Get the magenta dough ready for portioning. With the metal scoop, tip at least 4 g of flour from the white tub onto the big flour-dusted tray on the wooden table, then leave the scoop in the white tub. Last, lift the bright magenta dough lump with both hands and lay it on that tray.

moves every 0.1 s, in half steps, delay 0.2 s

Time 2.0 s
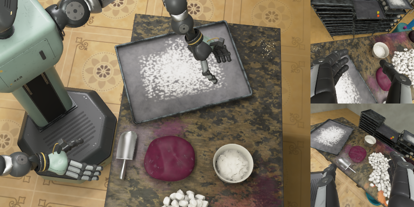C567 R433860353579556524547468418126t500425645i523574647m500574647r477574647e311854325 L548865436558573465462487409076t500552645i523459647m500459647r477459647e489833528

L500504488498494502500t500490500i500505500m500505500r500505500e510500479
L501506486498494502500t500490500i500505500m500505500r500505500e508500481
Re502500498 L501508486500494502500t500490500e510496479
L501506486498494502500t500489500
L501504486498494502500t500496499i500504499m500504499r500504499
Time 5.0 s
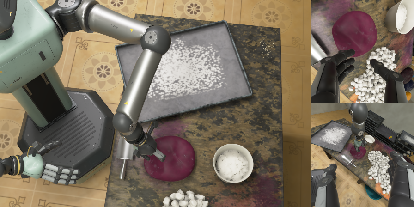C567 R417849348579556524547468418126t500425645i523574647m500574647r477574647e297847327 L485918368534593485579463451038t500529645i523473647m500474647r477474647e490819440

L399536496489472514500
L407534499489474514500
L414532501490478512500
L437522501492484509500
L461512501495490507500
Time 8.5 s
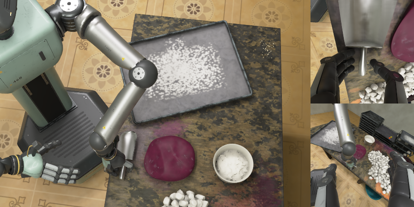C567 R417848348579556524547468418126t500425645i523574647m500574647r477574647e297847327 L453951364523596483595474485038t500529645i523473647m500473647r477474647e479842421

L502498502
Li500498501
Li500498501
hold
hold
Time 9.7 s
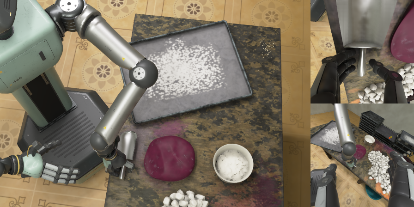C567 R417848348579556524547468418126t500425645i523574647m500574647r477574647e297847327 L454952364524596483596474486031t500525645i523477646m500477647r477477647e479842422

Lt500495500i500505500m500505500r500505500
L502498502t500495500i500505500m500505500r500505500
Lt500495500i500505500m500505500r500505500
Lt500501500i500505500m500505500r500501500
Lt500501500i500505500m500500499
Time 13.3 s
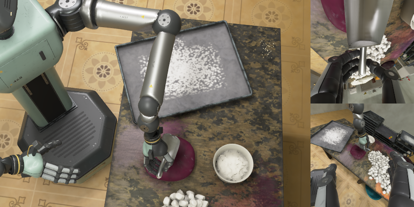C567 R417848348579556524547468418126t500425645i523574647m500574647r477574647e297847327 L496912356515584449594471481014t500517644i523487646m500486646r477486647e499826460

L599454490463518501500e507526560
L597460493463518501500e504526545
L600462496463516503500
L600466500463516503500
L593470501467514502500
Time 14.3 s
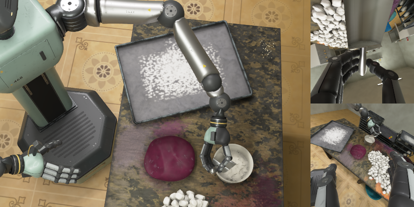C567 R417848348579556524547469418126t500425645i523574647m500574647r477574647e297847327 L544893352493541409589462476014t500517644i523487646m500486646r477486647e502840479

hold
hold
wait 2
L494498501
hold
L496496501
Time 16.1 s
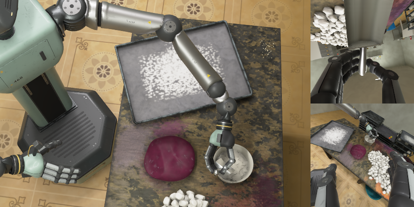C567 R417848348579556524547469418126t500425645i523574647m500574647r477574647e297847327 L547908354486533407591468475014t500517644i523487646m500486646r477486646e501853472

L496530499503500494500
L496530499507500493500
L496524499510498490500
L496520499513498486500
L496516501515500486500
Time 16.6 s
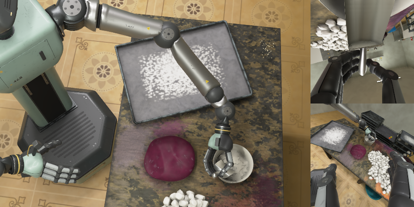C567 R417848348579556524547468418126t500425645i523574647m500574647r477574647e297847327 L547917353487537408590466473013t500517644i523488646m500486646r477486646e499858468

L496516501515500486500
L499514504513500486500
L501514506513500486500
L503512507513500486500
L503512505513500486500
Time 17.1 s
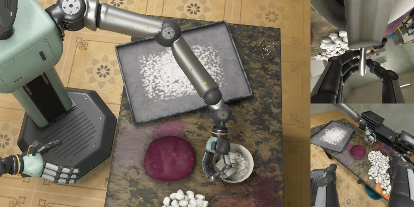C567 R417848348579556524547468418126t500425645i523574647m500574647r477574647e297847327 L546922353493549413585458469013t500517644i523488646m500486646r477486646e500853467

L503512505512500488500e497482483
L503510507512498488500
L501510506512500488500t500472485m500516494r500519491
L501512506512500488500
L502508502512500488500
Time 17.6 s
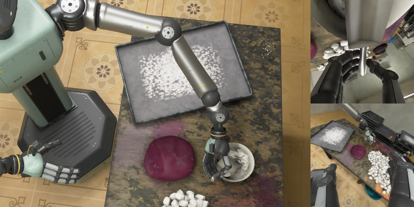C567 R417848348579556524547468418126t500425645i523574647m500574647r477574647e297847327 L548926354500559419580451464013t500517644i523488646m500486646r477486646e500848465

L500508502512500488500
L498508502510500488500
L496506499510500488500
L494506499513498486500
L493502495513500486500
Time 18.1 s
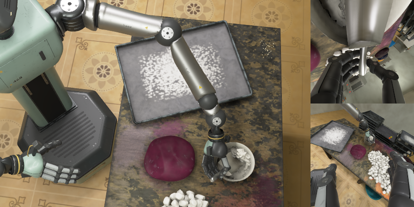C567 R417848348579556524547468418126t500425645i523574647m500574647r477574647e297847327 L548928354507567426574447459013t500517644i523488646m500486646r477486646e500844463

L491500494515500486500e496492477
L489500494515500484500
L485502491515500482500
L484502489515500482500
L486502487517500483500
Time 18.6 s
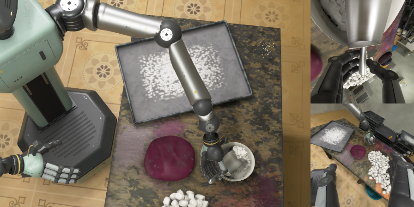C567 R417848348579556524547468418126t500425645i523574647m500574647r477574647e297847327 L547930353516574435567443452013t500517644i523487646m500486646r477486646e500841459

L486500487518500481500e488500465
L486498489520500477500
L483498491523500476500
L484488487523500476500e483494450
L484484489523500476500e480498452
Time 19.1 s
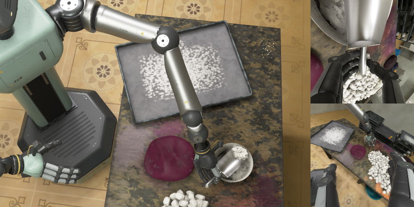C567 R417848348579556524547468418126t500425645i523574647m500574647r477574647e297847327 L543932350530580448556441442013t500517644i523487646m500486646r477486646e497838452

L489484494520498479500e480496454
L493484495513498484500e483494460
Le488496475
L498496502
hold
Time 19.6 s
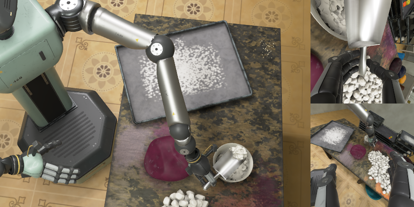C567 R417848348579556524547468418126t500425645i523574647m500574647r477574647e297847327 L541929347544581461547442433013t500517644i523487646m500486646r477486646e493836442

hold
hold
hold
hold
L499496504
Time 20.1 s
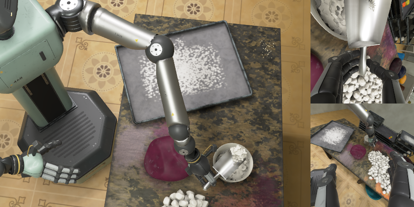C567 R417848348579556524547468418126t500425645i523574647m500574647r477574647e297847327 L541929348545581461547442433013t500517644i523487646m500486646r477487646e493835441

L499496504502502498500
hold
L498498502500500500500
L500498502t500472486i500517492r500517493
hold
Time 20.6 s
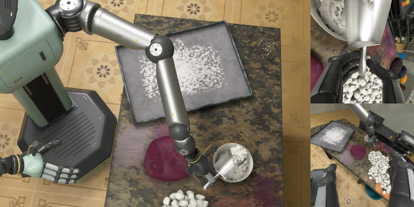C567 R417848348579556524547468418126t500425645i523574647m500574647r477574647e297848327 L541929348544581462546443432013t500517644i523487646m500486646r477487646e493835441

hold
hold
hold
hold
hold
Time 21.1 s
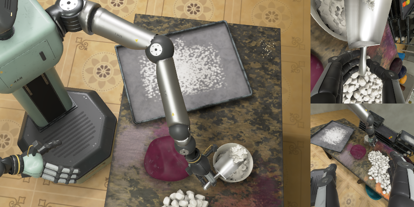C567 R417848348579556524547468418126t500425645i523574647m500574647r477574647e297848327 L541929348544581462546443432014t500517645i523487646m500486646r477486646e493835441

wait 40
L497496504
L494496511
L488496522500498500500
L476498542500496502500
L467500561499496504500i500518491
L459500578499494504500
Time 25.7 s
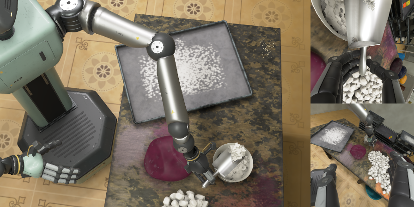C567 R417848348579556524547469418126t500425645i523574647m500574647r477574647e297848327 L539929351544581462547443433014t500517645i523487646m500486646r477486646e494834443

L454498587499492504500
L449500592499492506500
L451500591499494506500
L451500593501494506500e512492569
L451502591501492506500
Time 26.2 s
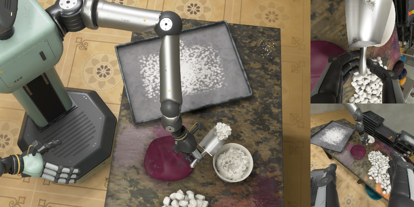C567 R417848349579556524547468418126t500425645i523574647m500574647r477574647e297848327 L528929372543583463554444437014t500517645i523488646m500486646r477486646e500832462

L451502589499492506500e506516576
L451502593499492506500e501522586
L453500593499494504500
L453498589499494506500
L456494584497494508500
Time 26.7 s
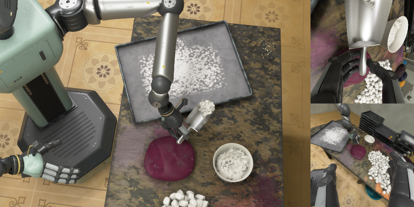C567 R417848348579556524547469418126t500425645i523574647m500574647r477574647e297847327 L515930397541584465561446442014t500517645i523488646m500486646r477486646e502833485

L464486573492494511500
L475476560483496515500
L483466548476498518500
L490458541472498519500
L495454538470498521500
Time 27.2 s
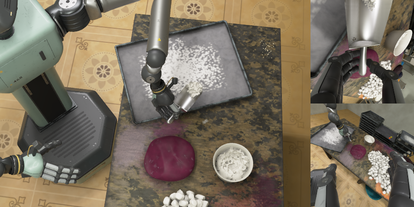C567 R417848348579556524547469418126t500425645i523574647m500574647r477574647e297847327 L506927417534585459569448450014t500517645i523488646m500486646r477486646e497837512

L499454540468500521500
L502454543468500521500e414532594
L506458546467500523500e415534578
L507462548467500523500e417532564
L509466552468498521500
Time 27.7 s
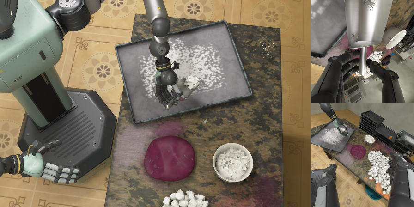C567 R417848349579556524547468418126t500425645i523574647m500574647r477574647e297848327 L505915427518574436580450466014t500517645i523488646m500486646r477486646e476844543

L510466555468498521500
L512470557467500523500
L514472559467500523500
L515478562468500521500e452524518
L515480564468498521500
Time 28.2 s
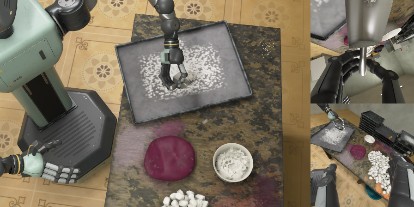C567 R417848349579556524547468418126t500425645i523574647m500574647r477574647e297847327 L508906442506554416589460480014t500518645i523488646m500486646r477486646e455851557

L516484566467498523500
L518488566467500523500
L518494568465500522500
L518498568468500521500
L520502571468500521500
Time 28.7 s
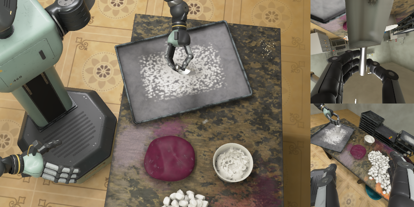C567 R417848349579556524547468418126t500425645i523574647m500574647r477574647e297847327 L513902459498526404596475491013t500518645i523488646m500487646r477486646e445857560

L520504571468498521500e502542488
L518508570467498523500e505548483
L518512568467500523500
L516514560470500519500
L513514551477500516500
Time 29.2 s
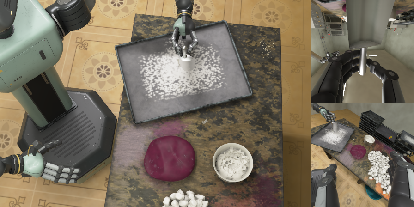C567 R417848349579556524547468418126t500425645i523574647m500574647r477574647e297847327 L519903478497495400600494498013t500518645i523488646m500487646r477486646e444866558

L508510536484500511500
L504504521489500506500
hold
L498498502
hold
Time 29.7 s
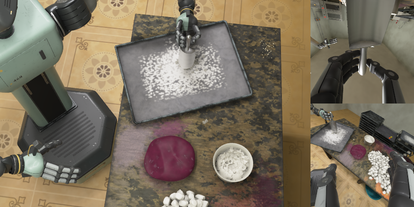C567 R417848349579556524547468418126t500425645i523574647m500574647r477574647e297847327 L522906489499478402600504498013t500518645i523488645m500487646r477486646e449872554

Li500516493r500518492
hold
hold
hold
L496498499
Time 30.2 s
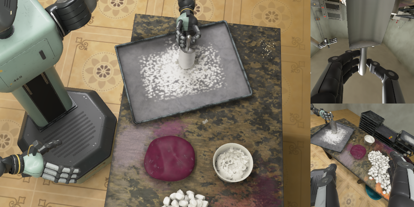C567 R417848349579556524547468418126t500425645i523574647m500574647r477574647e297847327 L522906489499478402600504498013t500518645i523488646m500487646r477486646e449872553

hold
hold
hold
hold
hold
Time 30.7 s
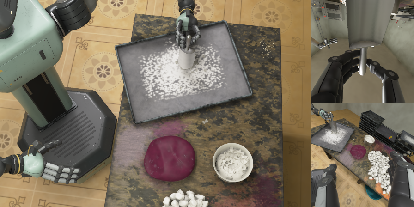C567 R417848349579556524547468418126t500425645i523574647m500574647r477574647e297847327 L522906489499478402600504498013t500518645i523488646m500487646r477486646e449872553

hold
hold
hold
hold
hold
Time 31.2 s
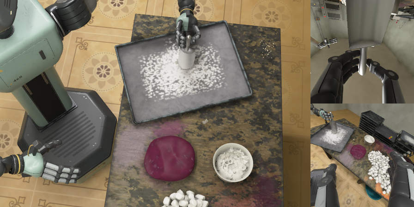C567 R417848349579556524547468418126t500425645i523574647m500574647r477574647e297847327 L522906489499478402600504498013t500518645i523488646m500487646r477486646e449872553

R496498501491494496500 L500490490502500498500
R496498501481486494500 L503482474505500497500
R496500499469478490500 L507470450509502494500
R498500500460470487500 L513460429516504493500
R496500499446462482500 L518454414518504489500
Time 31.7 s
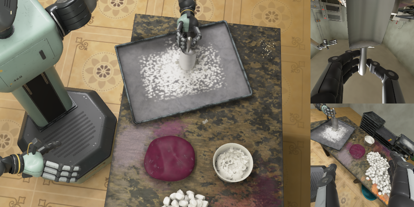C567 R417848349579556524552459425126t500425645i523574647m500574647r477574647e297847327 L523904485498481402600503498013t500518645i523488646m500487646r477486646e448872554

R496498499438456481500 L517452409520504489500
R496498501435454480500 L517452409520506489500
R496498501435454478500 L517454409520506489500
R496498499433452478500 L517462406519504487500
R496498499433452480500 L516472401517502487500e550492472
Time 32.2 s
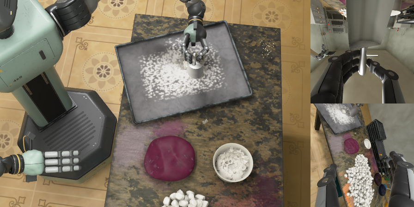C567 R417848349579556524560423480126t500425645i523574647m500574647r477574647e296846327 L528893461492499400600495492013t500518645i523488646m500487646r477486646e454868552

R498498500433452480500 L515482397514502488500e553494465
R498500502435452478500 L515490395512504488500e556488459
R498498502435454478500 L515494395510504488500
R496498501437456480500 L514496399510502488500e564452459
R496498499446462482500 L513496419510500490500e563414465
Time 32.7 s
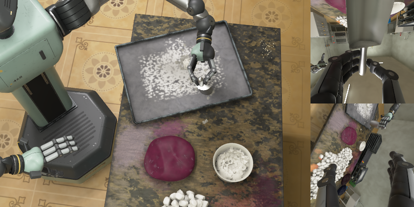C567 R417848349579556525537424553126t500425645i523574647m500574647r477574647e295845327 L533888433489513401598485487013t500518645i523488646m500487646r477486646e469864544

R496500499460470487500 L507500438508500491500e555406465
R496498501463474489500 L502500443505502493500e549424456
R496498501462474487500 L505500440505502493500
R496498501450464483500 L512498421508502491500
R496500499440456481500 L512502403512502490500e557448411
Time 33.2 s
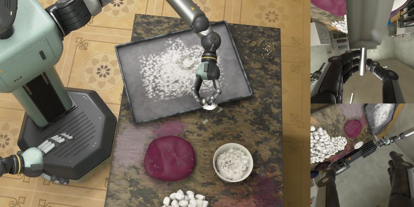C567 R417848349579556524506454588126t500425645i523574647m500574647r477574647e294844327 L536888413488521403596478484013t500518645i523488646m500487646r477486646e484846533

R496498499435454480500e496490501 L512500392512502488500e549470407
R496498501433454478500 L513504395511502486500e539488408
R495498503433452478500 L515500395511502486500e536496405
R496498501433452480500 L515500397511502486500e529506406
R498496500435452480500 L514502399512502488500
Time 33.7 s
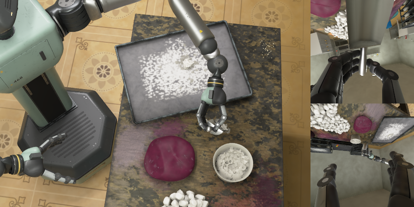C567 R417848349580556524464511593126t500425645i523574647m500574647r477574647e293842328 L541889386488532406593469478013t500518645i523488646m500487646r477486646e497835510

R498500502435452480500 L514508401512502488500
R498498502433452478500 L515508405510502488500
R496498501433454478500 L512520421510502488500
R496498501433454478500 L507538448508500489500
R495498503433452478500 L501556474508500491500
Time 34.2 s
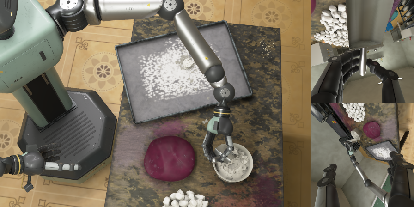C567 R417848348579556524440566545126t500425645i523574647m500574647r477574647e292840328 L545892359489542410588463472013t500518645i523488646m500487646r477486646e502835484

R497498504435452480500 L499568494507500493500
R499498504438454481500 L498566500505498493500
R500500502444460482500e498492500 L498562502505498493500
R498500502456470486500 L498550502505500493500
R496498501465478490500 L496540501508500491500
